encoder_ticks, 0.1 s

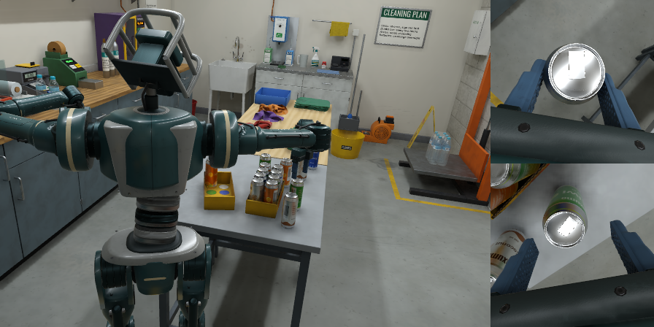R joints 105 90 -116 80 -88 80 -49, 358 -611 996, 0 0 -100, 63 -78 0, 80. L joints 95 64 -89 113 -116 75 60, 537 302 1132, 58 8 -81, 14 -99 0, 56. Torso joints 486. Base. Camera -1071 -16 1659, 90 -22 -39, -21 -98 7
3242,3068,734,2955,1044,2956,1492,80,3132,2772,1036,3330,725,2903,2735,56,486,0,0,2048

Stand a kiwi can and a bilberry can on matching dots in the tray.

3211,3069,716,2971,1048,2908,1500,80,3133,2773,1037,3332,725,2904,2736,47,486,0,0,2048
